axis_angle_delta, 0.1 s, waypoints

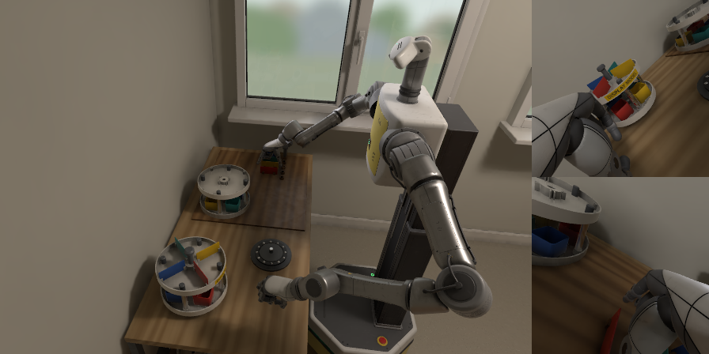R 543 -392 74, 3 12 -99, 100 -6 2, 73, tips 9 -10 133, 16 111 135, 6 47 80, -11 44 71. L 440 476 148, 20 -5 -98, -94 27 -21, 12, tips 16 -31 122, 18 -72 124, 7 -47 80, -11 -43 71. Base. Camera 394 1145 1129, 9 -80 -59, -99 -12 2

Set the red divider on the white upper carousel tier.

right position: 0.0 0.1 -0.3; gripper: 7.3; thumb: 0.1 0.2 0.1; index: 0.0 -0.1 0.0; middle: 0.0 0.0 0.0; ring: 0.0 0.0 0.0
left position: 0.0 0.0 0.0; rotation: -0.43 0.16 -0.89 0.3; gripper: 1.3; thumb: 0.0 0.1 0.0; index: -0.1 0.1 0.0; middle: 0.0 -0.1 0.0; ring: 0.0 0.0 -0.1
base: 0.0 0.0 0.0
